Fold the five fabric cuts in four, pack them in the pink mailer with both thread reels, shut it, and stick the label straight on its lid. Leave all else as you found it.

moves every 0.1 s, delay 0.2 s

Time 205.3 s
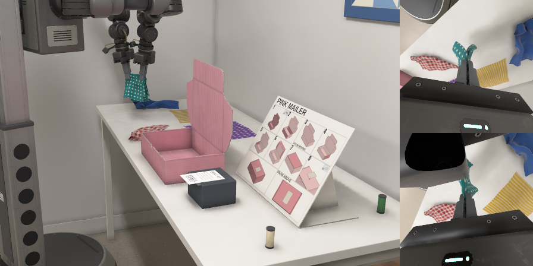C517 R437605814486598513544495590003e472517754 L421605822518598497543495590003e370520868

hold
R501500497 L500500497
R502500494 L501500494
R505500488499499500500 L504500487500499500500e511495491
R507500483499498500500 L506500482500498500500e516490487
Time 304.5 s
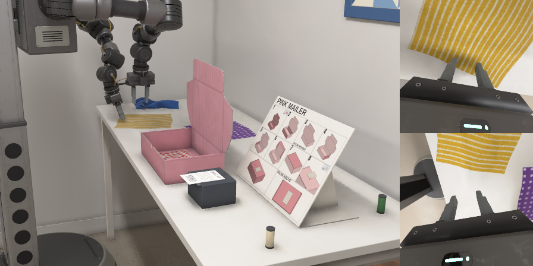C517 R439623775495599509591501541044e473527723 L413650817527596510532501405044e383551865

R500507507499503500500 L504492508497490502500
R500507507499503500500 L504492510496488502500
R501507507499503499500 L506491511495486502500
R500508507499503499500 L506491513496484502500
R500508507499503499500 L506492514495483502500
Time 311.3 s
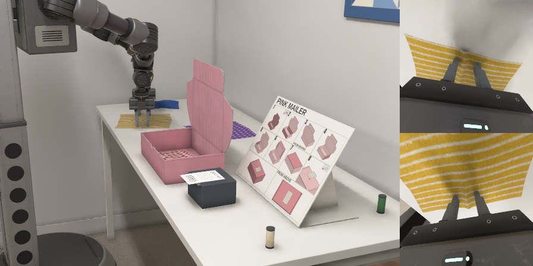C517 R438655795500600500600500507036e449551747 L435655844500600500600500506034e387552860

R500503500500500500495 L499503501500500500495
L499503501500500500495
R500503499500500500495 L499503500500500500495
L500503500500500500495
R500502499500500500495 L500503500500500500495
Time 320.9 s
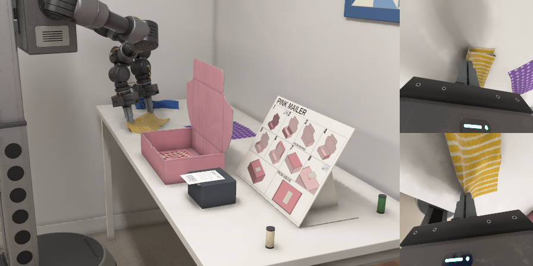C517 R426649780522597491591476465002e448550749 L443649826522597491591477465002e387548863

R490507504499500497500 L490507504499500497500
R492506503 L492506503
R494505502 L494505502499500498500
R496503501500500499500 L496503502
R497502500 L497502501e499498502
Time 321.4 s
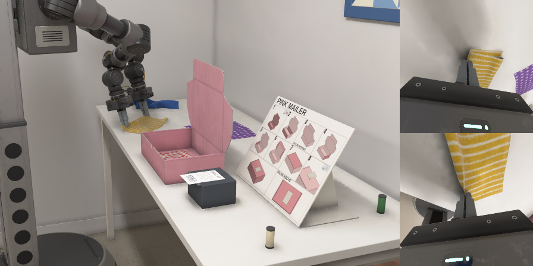C517 R421652781525596490590473465002e441553753 L439652828525596490590473466002e381551867

Le502497500
R499500500
hold
hold
R500500500500500500527 L500500500500500500527
hold
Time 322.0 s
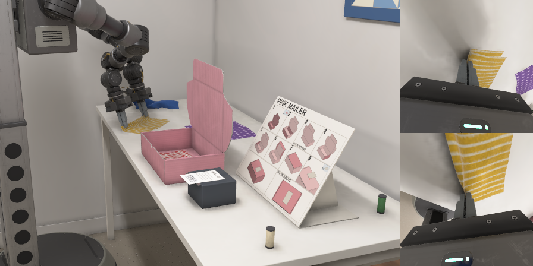C517 R421652781526596490590472465002e440554754 L438652828526596490590473466002e381550867

hold
hold
hold
hold
hold
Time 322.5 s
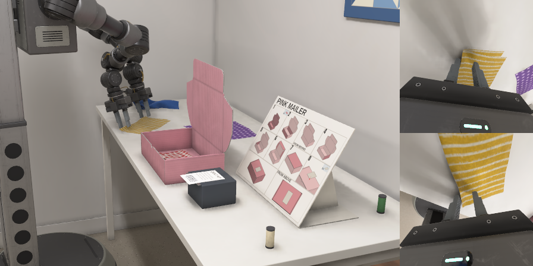C517 R421652781526596490590472465029e440554754 L438652828526596490590473466029e380550867

hold
R499498500 L500498500
R498495501500500501500 L499495500501500501500
R497491501501500503500 L499491501501500502500
R498487501501500504500 L498487500502500504500
R500485500502499505500 L499485500502499506500
R503484500502498506500 L500483499502498506500
R507483498502496507500 L500483499502496507500
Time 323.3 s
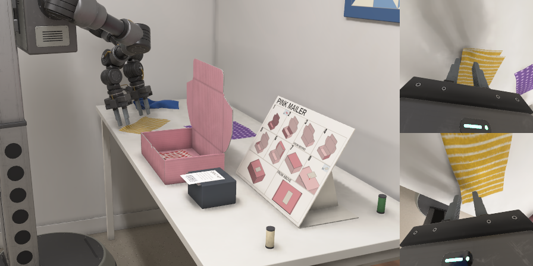C517 R420648782521597492591477466029e443551752 L437648828521597492591478465029e383546867

R511484497502494507500e525483485 L501484497503495507500
R513486497502494506500 L502486497503494506500
R511490497502495505500 L501490497502494505500
R507494498501496503500 L500494499
R503497499 L500497500500498502500
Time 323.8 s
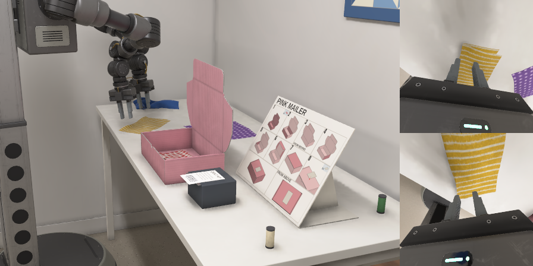C517 R424641781512599496595487472029e454544745 L438641827512599497595487472029e389541863

L500499500
L500500500500500500500
hold
R500500500500500500540 L500500500500500500540
R501500500500500501540 L499500500500499500540
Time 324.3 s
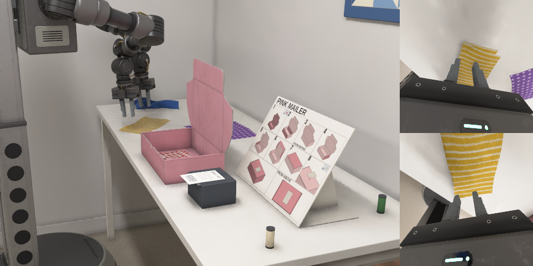C517 R425640781510599497596489475029e455543744 L438640827510599497596490474029e390541863

R503500500500499501540 L498500500500498500540
R505499499501497501540 L497500499500497501540
R507499499501494501528 L497499499500495502527
R511499499502491502500 L496499498500492502500
R514499500502489503500 L494499497499488502500
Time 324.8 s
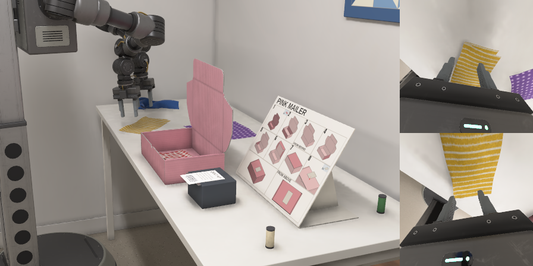C517 R427640781509600498597491479072e457543742 L437640827509600498597491478073e390541863

R516498501502486503500 L493499496499486503500
R518498502502484503500 L492499496499484504500
R518499503502482503500 L491499494498483504500
R518500503502482503500 L491499493498482503500
R518500505502482503500 L492499492498482503500
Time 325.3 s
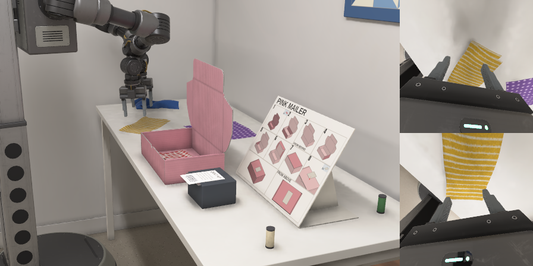C517 R435639781504600503600496503072e463540736 L434639825504600497600496503073e390543862

R517499506502481503500 L492500491497481502500
R515499507502481502500e504490498 L493500490497481501500
R514500508502482502500 L493500490498482500500
R513500509502482501500 L494500489498482500500
R512500509502482501500 L495501489498482500500
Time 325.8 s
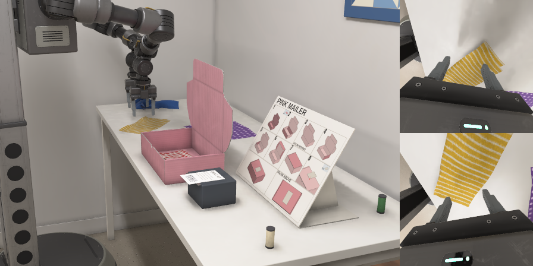C517 R443639784498600506595500532072e466536733 L430639821503600495595499532073e388546863

R510501510502481501500 L497501488498482499500e497505501
R509502511502481501500 L497502488498482499500
R507503512502482501500 L498503488498481499500
R506504511502482501500 L499504487497481498500
R504506511502482502500 L500506487498482498500
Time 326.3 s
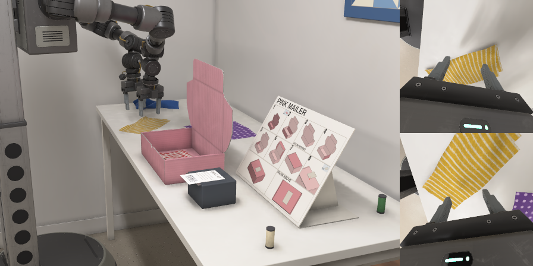C517 R448640789493599508578500563072e465534736 L428640814506600492578500563073e386550862

R503506511502482502500 L501507487498482498500
R501507511502482502500 L503507488498482498500
R501508509502483502500 L503508489498483498500
R499510508502485502500 L504510490499485498500
R499512507501487501500 L503512492499487498500
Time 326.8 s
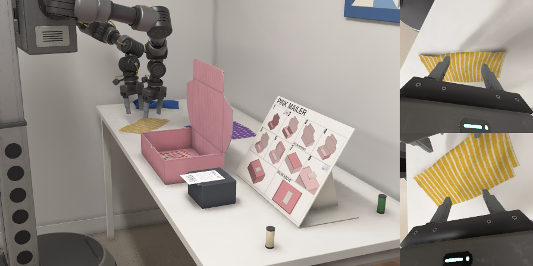C517 R450643794488599508557501582072e461536741 L429643809512599492557500582073e385556860

R499514505501489501500 L503513493500490498500
R499514504501492501500e491517503 L502514495500492499500
R499511502500495501500e492517502 L502511497500494499500
R499508501500497500500e494512501 L501508498
Re498505499
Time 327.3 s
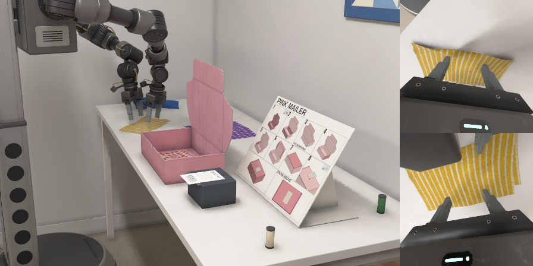C517 R449649797484598507540500592072e456542744 L430649806515599494540500592073e384562856

L500501500500500500500
R500500500500500500500
hold
hold
R500503500 L500503499
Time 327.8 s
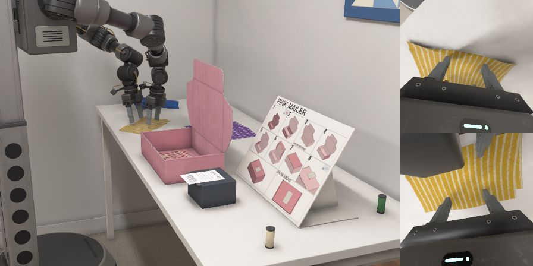C517 R449650798484598506538500593072e456544744 L431651805516598494538500592073e384563856

R500506500 L500506499499499500500
R500508500 L500508499
R501507500500499500500 L501507500
R501504500
hold
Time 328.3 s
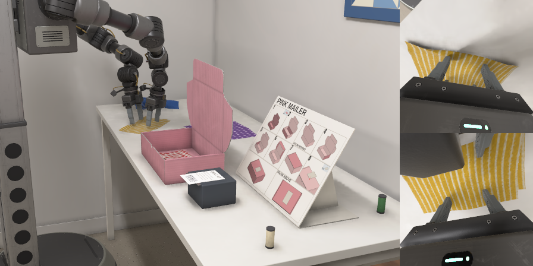C517 R449653797483598506538500593072e454546744 L431653805516598493537500593073e383564855

L499500499
hold
hold
R500500500
R500501500 L501501500
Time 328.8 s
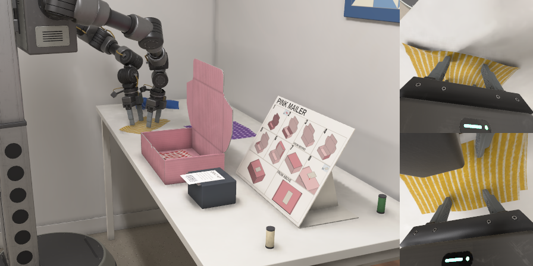C517 R450654797483598506537500593072e454546745 L431654805516598493537500593073e383564855

R499502500 L501502500
R499503500 L500503499
R499503500 L500503500
R499504500 L501503500
R499504500 L501503500
hold
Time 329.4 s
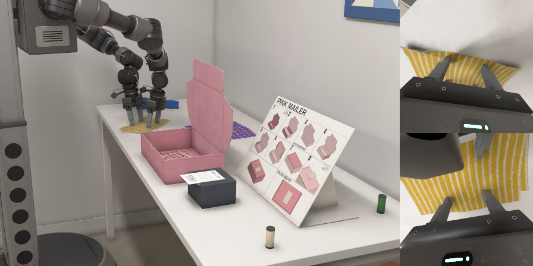C517 R449655798484598506537500593072e453547745 L431655805516598493537500593073e383565855

R499504500500500500500 L500503500
hold
hold
R500504500500500500490 L500503500500500500490
R500503500500500500490 L500503500500500500490
R500503499500500500490 L500503501500500500490
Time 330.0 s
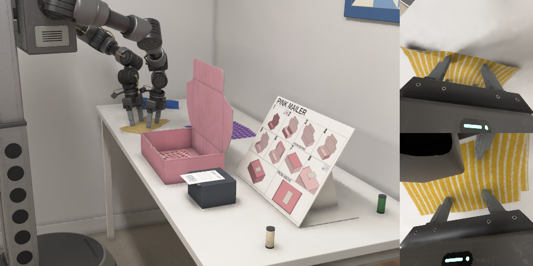C517 R449655798484599506537500593067e453547745 L431655805516598493537500593069e383565854

R500503499500500501490 L500503501500500501490
R500503499500500501490 L500503501500500501490
R500503500500500500490 L500503501500500500490
R500504499500500500490 L500503501500500500490
R500503500500500500490 L500503501500500500490
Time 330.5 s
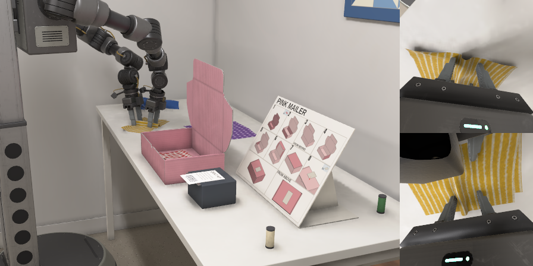C517 R449655798484598506537500593043e453547745 L431655805516598493538500593044e383565854

R500503499500500500490 L500504501500500500490
R500503500500500500490 L500503501500500500490
R500504499500501501490 L500503501500500500490
R500503500500501501490 L500504501500500501490
R500503499500500500491 L500503501500499501490
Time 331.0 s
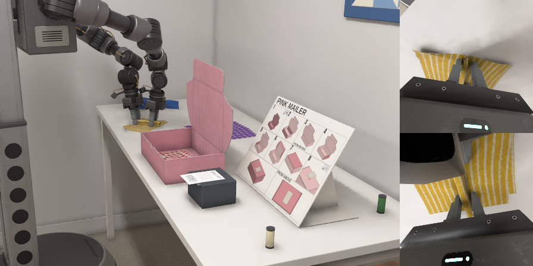C517 R449655798484599506537500593018e453547745 L431655805516598493538500593020e383565854

R500504500500500500493 L500503501500499500493
R500503500500500500495 L500503501500500500495
R500503500500500500495 L499504501
hold
hold
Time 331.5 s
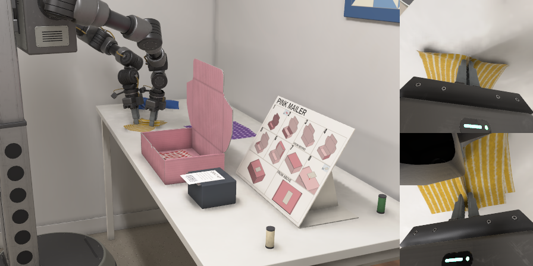C517 R449655798484599506537500593008e453547745 L431655805516598493537500593003e383565854

L499503501
R501504500
L499504501
R501503499
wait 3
R501504500 L499503501
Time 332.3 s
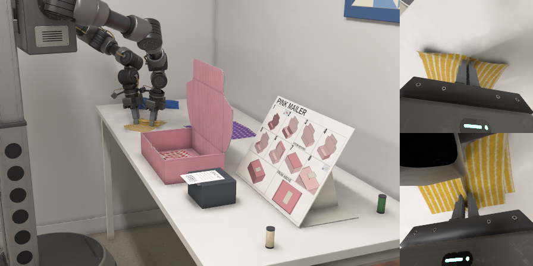C517 R449655798484599507537500593008e453547745 L431655805516598493537500593003e383565854

hold
L499504501
R501503499
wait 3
R501504500
hold
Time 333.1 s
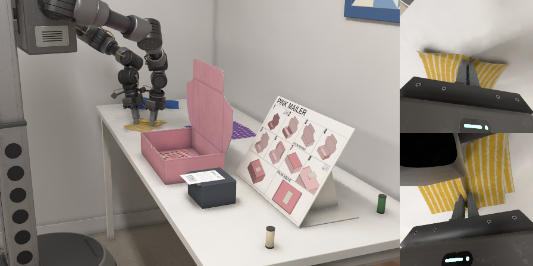C517 R449655798484599507537500593008e453547745 L431655805516598493537500593003e383565854

hold
R501503499
hold
hold
L499503501
R501504500
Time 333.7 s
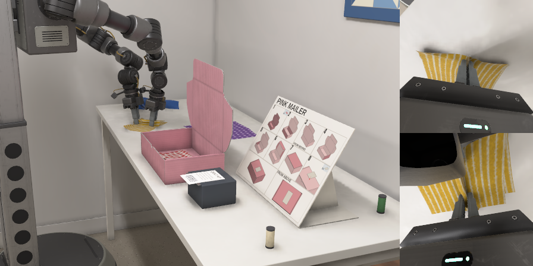C517 R449655798484599507537500593008e453547745 L431655805516598493537500593003e383565854

hold
L499504501
R501503499
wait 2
R501504499
hold
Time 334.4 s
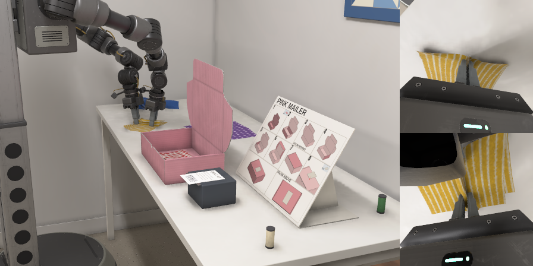C517 R449655798484599507537500593008e453547745 L431655805516598493537500593003e383565854

hold
R501503499
hold
hold
R501504499
L499503501
hold
R501503499 L499504501
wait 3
R501504500
hold
hold
R501503499
hold
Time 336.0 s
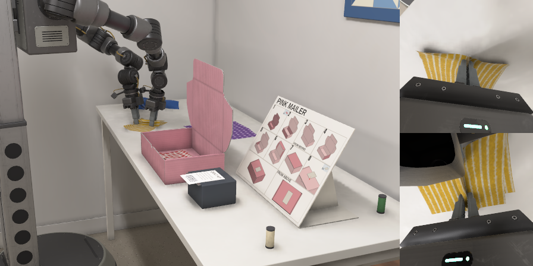C517 R449655798484599506537500593008e453547745 L431655805516598493537500593003e383565854

hold
R501504499
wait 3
L499503501
R501501499 L499502501500499501500
R501499499500499501500 L499499501
R501494500e503499497 L499494501
R501488500e506497495 L499489501
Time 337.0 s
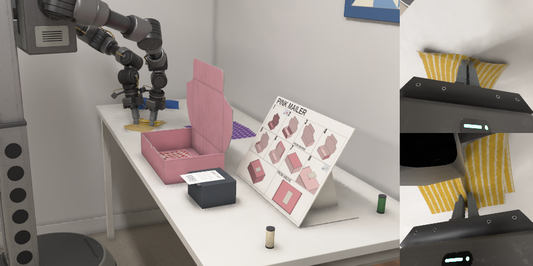C517 R449655798484599506537500593008e453547745 L431654805516598493537500593003e383565854

R501485499 L499486501
R501485499 L499486500
R501486499500501500500 L500487501
R501487499 L500487500500501500500
R501489499 L500490500
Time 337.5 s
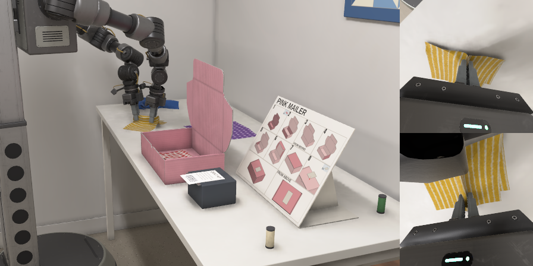C517 R449649798483598507536500593008e457544742 L431649805516599493537500593003e384562856

R501492499 L500493500
L499497500
hold
R501500500 L500500500
hold
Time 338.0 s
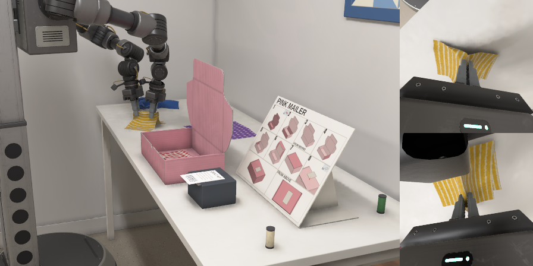C517 R449645797483598507537500593008e458542742 L431645805516598493537500593003e385560857

hold
R501498500499501499500 L500498500
R501496500 L500496500500501500500
R501493500500502499500 L500494500
R500491499 L500491500
R500487499 L500487499
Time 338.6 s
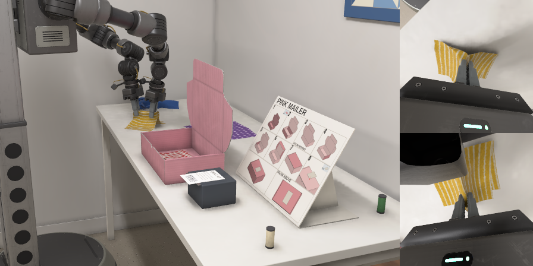C517 R449644798484599506538500593008e459541742 L431644805516599493538500592003e385560857

R501484499 L500483498
R501480498 L501481497e510482502
R501478497 L501478497e513475503
R501477496 L502477496e515471502
R501477495 L502477495e515471500
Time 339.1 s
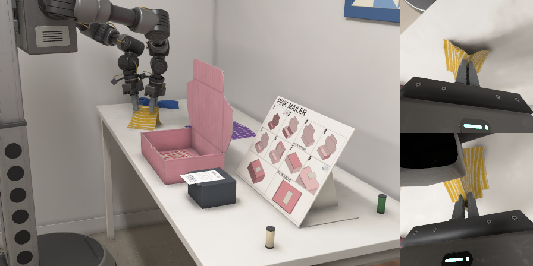C517 R449636797485599507539500592008e462535739 L432636804516598493538500592003e389553858

R502476493 L502477493e516470498
R503476490 L503477490500501500500e517470495
R504478486499501500500 L504477486e517475491
R505478483 L506477483500502500500e518474488
R507479480500502500500 L507479481e519475484
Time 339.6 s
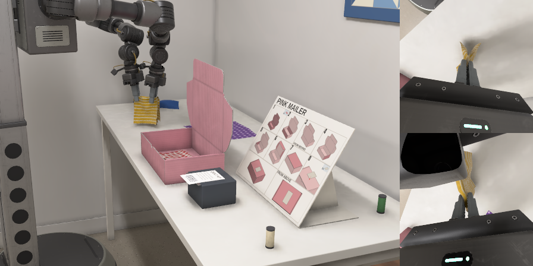C517 R450624793485599507539500592008e467527734 L433624800516598493539500592003e396539857

R507481479500502500500 L508481480500502501500e518477483
R507483478500502500500 L508484479500502500500e517480481
R506486478500502501500 L507485480500502500500e516477482
R506488478 L506487480500502500500e514482482
R506489479499502500500 L507488480500502500500e512488482
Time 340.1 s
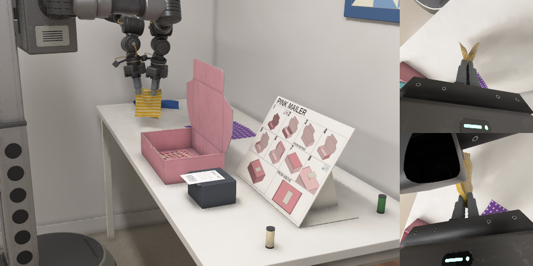C517 R454615782485599507543500590008e474520723 L437615790516598493542500591003e405527848

R506489478499502500500 L507490479500502500500
R507490477500502500500 L508490478500502500500
R507491476500502500500 L508491478500502500500
R507492475500502500500 L508492476500502500500
R507493475500502500500 L508493476500502500500
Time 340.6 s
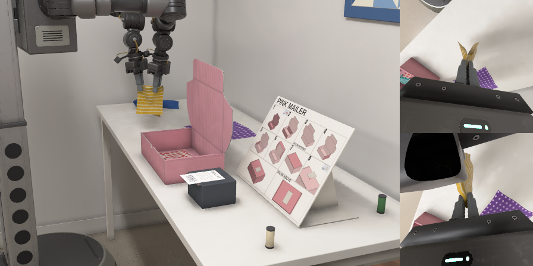C517 R457609771485599508546500589008e479517711 L441609780515599492545500589003e411523839

R506494477 L507494478500502500500
R505496480500501501500e505492480 L506496481500502500500
R505497482500502501500e504494482 L505497483
R505498485 L504498486500501499500
R503499488499501500500 L503499488500501499500
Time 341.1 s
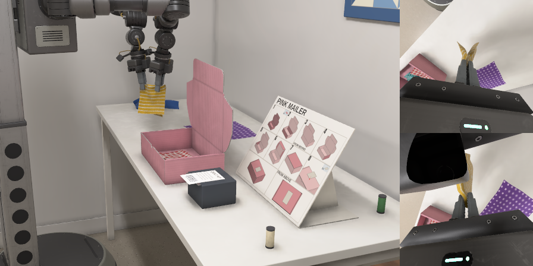C517 R460607760485599508548500588008e481514699 L444607769515599492548500588003e415521829

R502500491 L502501492500501500500
R501499495 L502499495
hold
hold
hold
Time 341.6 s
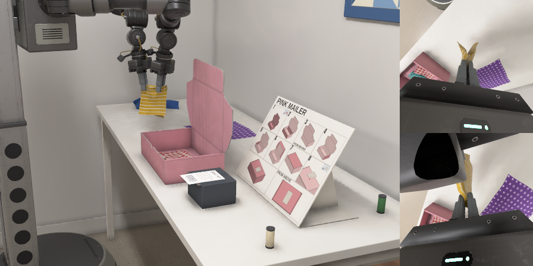C517 R461606756485599508549501587008e482513696 L445607765515599492549500587003e416521825

hold
hold
hold
hold
hold
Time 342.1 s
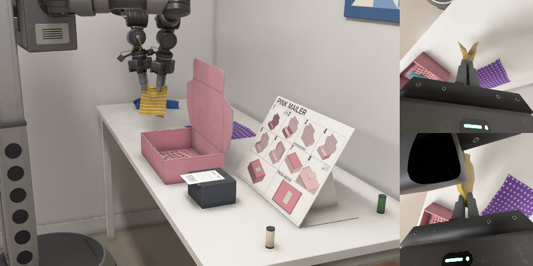C517 R461606756485599508549501587008e482513696 L445607765515599492549500587003e416521825

B500500496
B500500486
B500500473
R501500498 B500500461
R501500497 L500500497 B500500451
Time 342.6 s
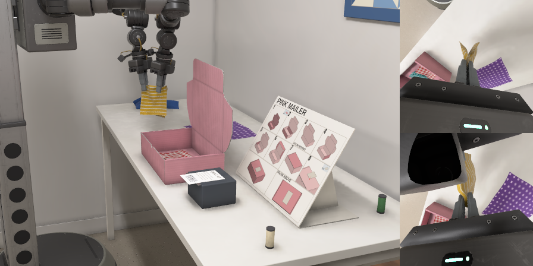C517 R462606750486599508554501584008e480513691 L447607760515598491553500585003e419521822

R500500497501501500500 B500500442
B500500435
L500500500500501500500 B500500428
B500500425
B500500423
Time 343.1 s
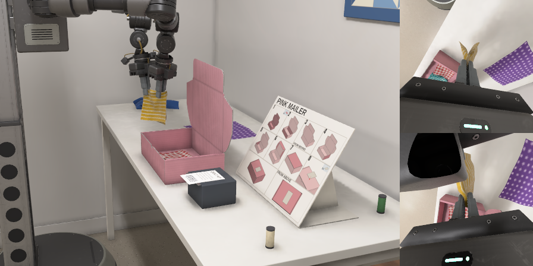C517 R463606720488599512573500568008e467513660 L450607733512599487572500569003e437521802

R500500499 B500500423
L499499500 B500500424
B500500429
B500500434
B500500442
